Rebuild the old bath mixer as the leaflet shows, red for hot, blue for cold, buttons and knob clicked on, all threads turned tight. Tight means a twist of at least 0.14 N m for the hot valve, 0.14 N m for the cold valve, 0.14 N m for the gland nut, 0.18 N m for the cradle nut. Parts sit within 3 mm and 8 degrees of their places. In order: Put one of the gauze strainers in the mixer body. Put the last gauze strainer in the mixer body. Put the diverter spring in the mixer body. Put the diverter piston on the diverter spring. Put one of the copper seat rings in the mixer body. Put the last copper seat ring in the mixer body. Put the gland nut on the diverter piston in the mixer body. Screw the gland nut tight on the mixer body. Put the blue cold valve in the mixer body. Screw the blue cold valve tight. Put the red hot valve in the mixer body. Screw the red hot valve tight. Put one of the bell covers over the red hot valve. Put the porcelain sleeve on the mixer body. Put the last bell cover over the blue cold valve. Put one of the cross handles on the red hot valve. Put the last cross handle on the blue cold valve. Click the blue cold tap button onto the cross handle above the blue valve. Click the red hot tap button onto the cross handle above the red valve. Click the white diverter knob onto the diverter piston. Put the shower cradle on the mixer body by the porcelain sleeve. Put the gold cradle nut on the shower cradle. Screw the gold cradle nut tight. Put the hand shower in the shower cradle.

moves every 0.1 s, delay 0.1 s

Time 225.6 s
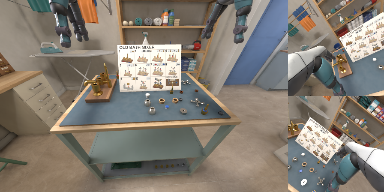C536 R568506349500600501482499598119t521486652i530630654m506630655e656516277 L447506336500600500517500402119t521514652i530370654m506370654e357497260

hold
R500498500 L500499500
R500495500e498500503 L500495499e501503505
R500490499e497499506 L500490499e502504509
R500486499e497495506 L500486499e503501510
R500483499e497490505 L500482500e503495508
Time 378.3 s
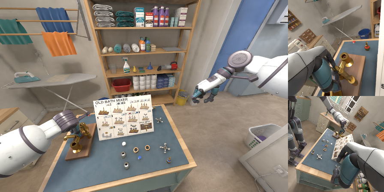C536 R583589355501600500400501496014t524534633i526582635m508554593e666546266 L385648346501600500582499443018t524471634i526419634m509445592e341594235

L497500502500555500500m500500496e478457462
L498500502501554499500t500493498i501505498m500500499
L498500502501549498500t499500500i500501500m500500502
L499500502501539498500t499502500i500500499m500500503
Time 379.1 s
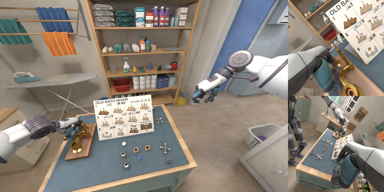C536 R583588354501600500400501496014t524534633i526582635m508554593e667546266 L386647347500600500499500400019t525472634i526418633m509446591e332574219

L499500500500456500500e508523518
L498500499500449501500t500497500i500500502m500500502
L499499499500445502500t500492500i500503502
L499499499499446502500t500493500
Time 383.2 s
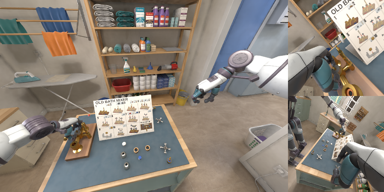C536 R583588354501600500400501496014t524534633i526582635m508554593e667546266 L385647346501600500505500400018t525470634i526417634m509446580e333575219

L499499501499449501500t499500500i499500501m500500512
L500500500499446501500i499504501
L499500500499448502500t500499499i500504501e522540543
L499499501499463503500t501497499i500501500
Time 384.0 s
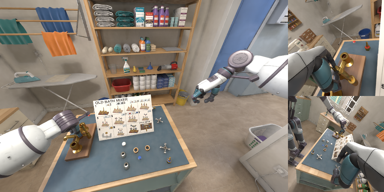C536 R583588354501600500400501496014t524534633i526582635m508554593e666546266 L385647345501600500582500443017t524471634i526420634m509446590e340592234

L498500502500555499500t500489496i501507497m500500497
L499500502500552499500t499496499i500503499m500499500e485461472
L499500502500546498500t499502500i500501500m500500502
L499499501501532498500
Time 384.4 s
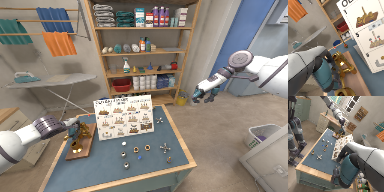C536 R583588355501600500400501496014t524534633i526582635m508554593e667546267 L386648347499600499523499403016t526469634i526419634m509446586e334578222

L498500501501516498500t499503500i501500500
L499500500501494499500m500500501
L498500500500475499500t499503500i500498500
L499500499500460500500t499503499i499498499
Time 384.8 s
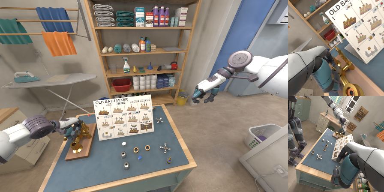C536 R583589355501600500400501496014t524534633i526582635m508554593e667546266 L385648347500600500499500400019t525472634i527418634m509446589e332574219

L499500499500452500500t500501499i499498499
L499500500500447501500t500494499i500503501m500500504
L499499500500444502500t500491500i500503502e521541542
L499499500499453502500t500499500
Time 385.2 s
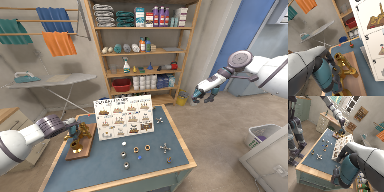C536 R583588355501600500400501496014t524534633i526582635m508554593e667546267 L385648346502600500558499418022t524473633i526417634m509446590e336584226

L499499501499473502500t502497499i500500499m500499500
L499500503499501502500t502492497i501504497m500500497
L499501503499529502500t503486495i502509495m500501496
L498501503499548501500t502486495i501510496m500500496
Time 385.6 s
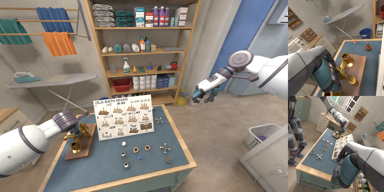C536 R583588354501600500400501496014t524534633i526582635m508554593e666546266 L385647345502600501586499449020t523473634i526419635m509446593e341593235

L498500502500555500500i501509497m500500496e479457463
L499500502500554499500m500500496
L499501502500549498500m500500496
L499500502501538498500m500500496
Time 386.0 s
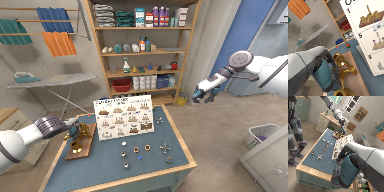C536 R583588354501600500400501496014t524534633i526582635m508554593e667546267 L386647346499600499530500405016t525469634i526419634m509446587e334579223

L499500501501522498500i502511496m500500496
L499500500500510498500
Lm500500497
hold
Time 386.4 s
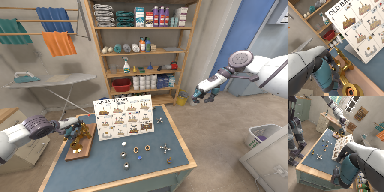C536 R583588354501600500400501496014t524534633i526582635m508554593e667546266 L386647346500600500494500400015t525468634i526419634m509446582e332573219

L499501500500500500500t499490495i502511495m500499498
hold
hold
L499501501500499500500t499492497i501509497m500499499
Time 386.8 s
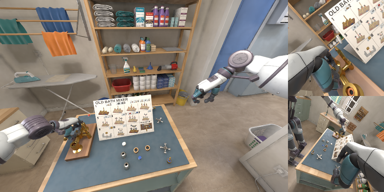C536 R583588354501600500400501496014t524534633i526582635m508554593e667546266 L386647346500600500493500400016t525468634i526419634m509445579e332573219

L500501501500498500500t500497499i501504499m500500499
L500501501500498500500t500501500i500500501m500501500
L499501501500495500500i500499500m500501501
L499501501499483500500t500501500
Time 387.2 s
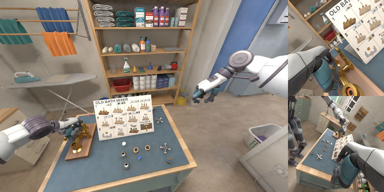C536 R583588354501600500400501496014t524534633i526582635m508554593e667546266 L386647346500600501495501400017t525469634i526418635m509445579e332573219

L499501501499468500500t500501499i500499499
L499500500500456500500t500503500i500498500
L499500500500449501500t500497499i500500501m500500513e513531528
L500500501500446502500t500489497i500508498m500500510
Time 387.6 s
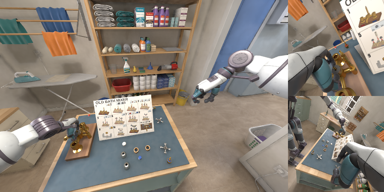C536 R583588354501600500400501496014t524534633i526582635m508554593e667546266 L385647346502600500533499406020t524471634i526417634m509446580e334579222

L500499501499447502500t501481494i502514495m500500505
L499500502499462502500t503479492i503515493m500500496
L498499504499481502500i502512495m500500496
L498499504499493502500t505479492i502513495m500500496
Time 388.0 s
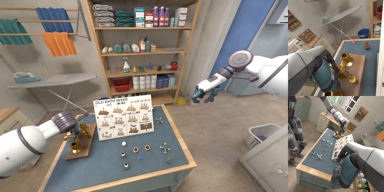C536 R583588355501600500400501496014t524534633i526582635m508554593e666546266 L385648345502600501586499449016t521470634i527421633m509446586e341593235

Lm500500496
hold
Lt504481492m500500496
Lt504482492i503512494m500499497
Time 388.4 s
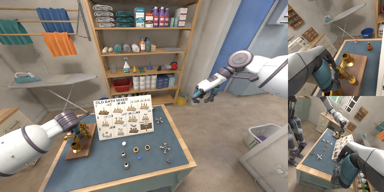C536 R583588355501600500400501496014t524534633i526582635m508554593e666546267 L385648346500600501587500451015t522469634i526421634m509446582e342594237

L496500505499510500500t503483493i502512495
L497501506499530500500t504483493i502511495m500498498e485475478
L498501506500548500500m500499499e479461466
L499501505500555499500
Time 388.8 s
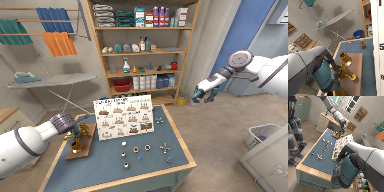C536 R583588355501600500400501496014t524534633i526582635m508554593e666546267 L385648346499600499572500430016t521469634i526421634m509444579e339591234

L500501504500554498500t504484493i502510495
L502500504500549498500i502511495
L502500503501539498500t503484494i502513495
L502500502501524498500t502483493i502514494
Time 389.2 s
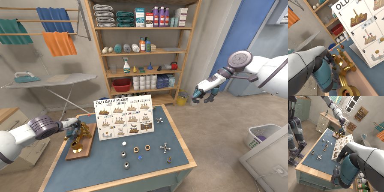C536 R583589355501600500400501496014t524534633i526582635m508554593e667546267 L385648347499600499508499400015t523467634i526419634m509444579e333576221

L502500501500511498500t503483493
L502500501500504499500
Lt503483493
hold
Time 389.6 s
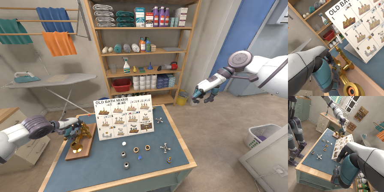C536 R583588355501600500400501496014t524534633i526582635m508554593e667546266 L385648347500600500493500400015t523467634i526419634m509444579e332573219

hold
L500500500
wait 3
L502500501500499500500t501488496i502511496
L503500501500498500500t500497499i500503499
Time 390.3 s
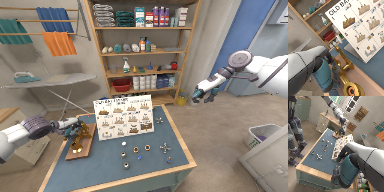C536 R583588355501600500400501496014t524534633i526582635m508554593e667546266 L385648347500600500493500400015t523467634i526419634m509444579e332573219

L503500501500497500500t500501500i500499500
L502500501499495500500
L501500501499483500500t501501500
L501500501500468500500i500499500
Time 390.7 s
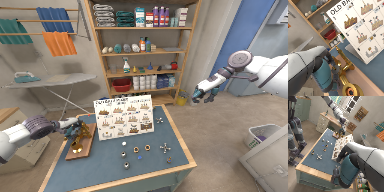C536 R583588355501600500400501496014t524534633i526582635m508554593e667546267 L385648347501600500499500400018t522469634i526418634m509444579e332574219

L500500501500456501500t501503499i499497500
L499500502500449501500t503497498i500501500m500502514
L499500502499446502500t503489496i501508498m500502512e519541539
L499500502499447502500t504481494i503515495m500501506
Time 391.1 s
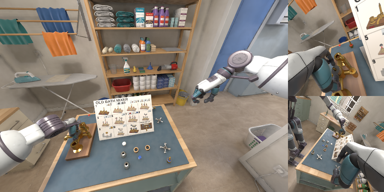C536 R583588355501600500400501496014t524534633i526582635m508554593e667546267 L385648347502600500557499418019t522471634i526417634m509446585e336583225

L498499504499462503500t504478492i503515494m500500496
L498499504499480502500m500500496
L497499505499493502500t505479492m500500496
Lm500500496
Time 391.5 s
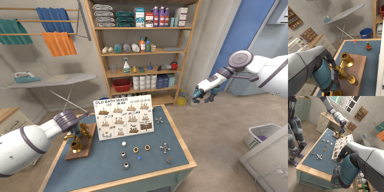C536 R583588355501600500400501496014t524534633i526582635m508554593e666546267 L385648346501600501587499450015t520469634i527421634m509446586e342594236

hold
Lt505481492i501512494m500500496
Lt505482492i501511494m500499497
L496500506500509500500t505483493i501510495
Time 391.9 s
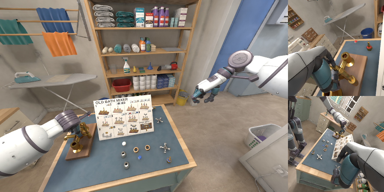C536 R583588355501600500400501496014t524534633i526582635m508554593e666546267 L385648346500600500587500451015t520469635i526421634m509446581e342595237

L497500506500529500500i502510495m500498498e485475478
L498500506499547500500e478462466
L499500505499555499500e479458463
L500501504500554498500e484462469
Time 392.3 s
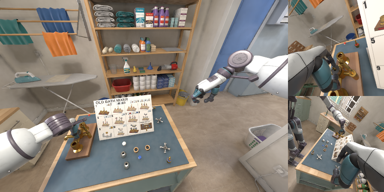C536 R583588355501600500400501496014t524534633i526582635m508554593e667546267 L385648347499600499557500418016t521468634i526420634m509444578e338587230

L501500503501549498500
L501500503501539498500t504482493i503513495
L502500502501524498500i503515494
L502500501500511498500
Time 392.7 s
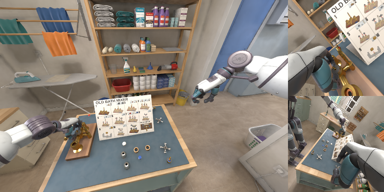C536 R583589355501600500400501496014t524534633i526582635m508554593e667546267 L385648347499600500503500400015t522468634i526419634m509444578e333575220

L502500501
hold
L502500501500500500500
hold
L500500500
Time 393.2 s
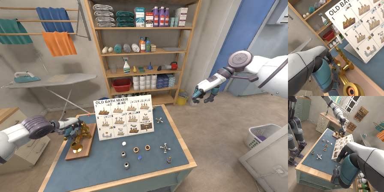C536 R583588355501600500400501496014t524534633i526582635m508554593e667546267 L385648347500600500493500400015t522467634i527419634m509444578e332573219

hold
hold
hold
L500500500
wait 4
L501500500500499500500t501490497i501508497
L502500500500498500500t500499500i500501500
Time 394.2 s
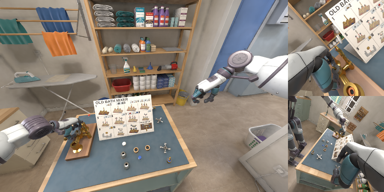C536 R583588355501600500400501496014t524534633i526582635m508554593e667546266 L385648347500600500493500400015t522467634i527419634m509444578e332573219

L502500500500497500500t500501500i500499500
L501500501499495500500
L500501501499483500500t501501499
L500500501499468501500t501501500i500499500
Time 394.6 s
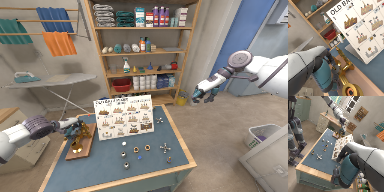C536 R583588355501600500400501496014t524534633i526582635m508554593e667546267 L385648347501600500499500400018t521469634i527417635m509444578e332574219

L500500502500456501500t501504500i500496500
L499499503500449501500t503498499i499501500m500502515
L499500502500446502500t504489496i500509498m500502512e519540539
L498500502499447502500t504481493i501516495m500501506
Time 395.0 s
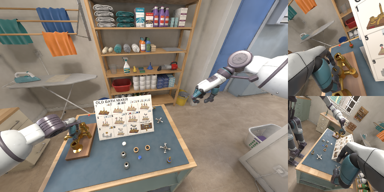C536 R583588355501600500400501496014t524534633i526582635m508554593e667546267 L385648347502600500549499413021t521472635i527415635m509445581e336583225

L498499504499462503500t504478491i503515493m500500496
L497499505499480502500t504479492i502512494m500500496
L497499505499493502500m500500496
Lm500500496
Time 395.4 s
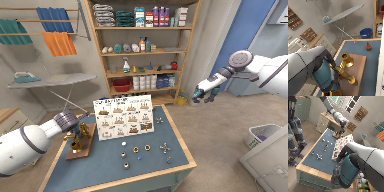C536 R583588354501600500400501496014t524534633i526582635m508554593e666546266 L385648346501600501587499450015t520470634i526421634m509446586e342594236

hold
Lm500500496
hold
L496500507500509500500t505482492i502511495m500499498
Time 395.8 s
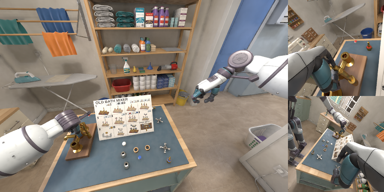C536 R583588355501600500400501496014t524534633i526582635m508554593e666546267 L385648346500600500587500451015t520469634i526421634m509446581e342595237

L497500507500529500500
L497500506500547500500m500498499
L498500505500555499500e479456463
L499500504500554499500t505483493e483458468
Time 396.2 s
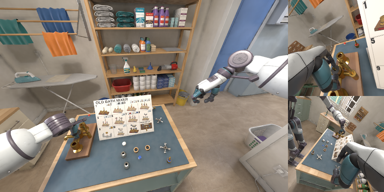C536 R583588355501600500400501496014t524534633i526582635m508554593e667546267 L385648346499600500557500418016t521468634i526420634m509444579e338588230

L501500503500549498500
L501500502500539498500t503483493i502513494
L501500501501524498500
L501500501501510499500
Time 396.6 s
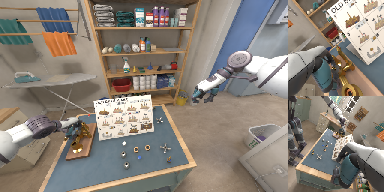C536 R583589355501600500400501496014t524534633i526582635m508554593e667546267 L385648347499600500498500400016t522468634i526419634m509444579e333575220

L501500501500503499500
hold
hold
L501500500500499500500t502486494i502512495
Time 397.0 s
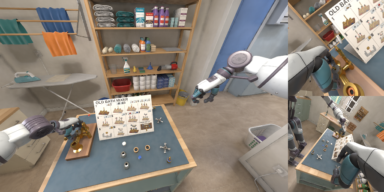C536 R583589355501600500400501496014t524534633i526582635m508554593e667546267 L385648347500600500493500400016t522468634i526419634m509444579e332574219

L501500500500498500500t501494498i501505498
L501500500499497500500t500501500i500501500
L501500501499495500500i500499500
L500500501500482500500t500501500
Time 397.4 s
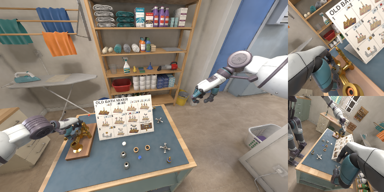C536 R583589355501600500400501496014t524534633i526582635m508554593e667546267 L385648347501600500496500400017t522469634i526418634m509444579e332574219

L500500501500468501500t501501500i500499500
L500500502500456501500t501502500i500498500
L499500503500449501500t503497498i500501500m500502514e514535531
L498500503500445502500t504488496i501508498m500502511
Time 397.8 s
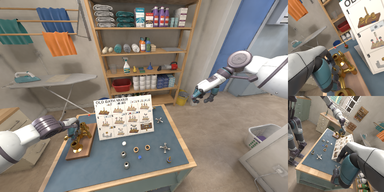C536 R583589355501600500400501496014t524534633i526582635m508554593e667546267 L385648347502600500541499409020t521471634i526416634m509444579e334580223

L498499504499447502500t504481493i502514495m500501505
L497499505499462502500t504479492i503515494m500500496
L497499506499480502500m500500496
Lm500500496
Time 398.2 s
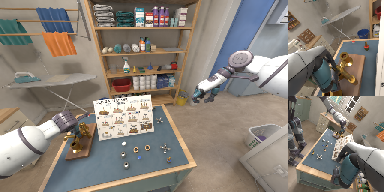C536 R583588355501600500400501496014t524534633i526582635m508554593e666546267 L385648346502600501585499448016t520470634i527421634m509446586e341594235

L496499506m500500496
Li502512494
Lt506481492m500500497
Li502511494m500499497
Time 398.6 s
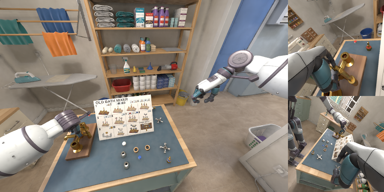C536 R583588355501600500400501496014t524534633i526582635m508554593e666546267 L385648346501600501587500450015t520469635i527421634m509446582e342595237

L496500507499508501500t506482493e495490497
L497500507500529500500i501510495m500499498
L498500506500547500500i501511495m500499499
L498500505500555499500
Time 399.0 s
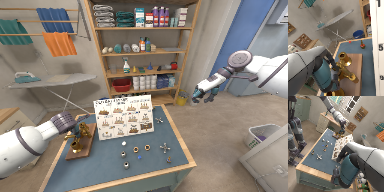C536 R583588355501600500400501496014t524534633i526582635m508554593e666546267 L385648347500600500571500430016t520469634i526420634m509445579e340591234

L499500504500553499500
L500500503500548498500
L501499502501539498500
L501499501501524498500t503483493i503514494
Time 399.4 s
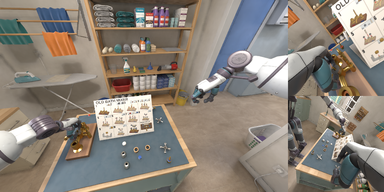C536 R583589355501600500400501496014t524534633i526582635m508554593e667546267 L385648347499600499508499400016t522468634i526419634m509444578e334578221

L501499501501511499500
hold
hold
hold
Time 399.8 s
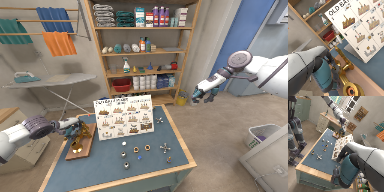C536 R583589355501600500400501496014t524534633i526582635m508554593e667546267 L385648347500600501493501400015t522468634i527419634m509444578e333574219

L500500500
hold
hold
hold
L500500500t502484493
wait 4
L500500500500499500500t501491497i501509497
L501499501499498500500t500499500i500501500
L501499501499498500500t500501500i500499500
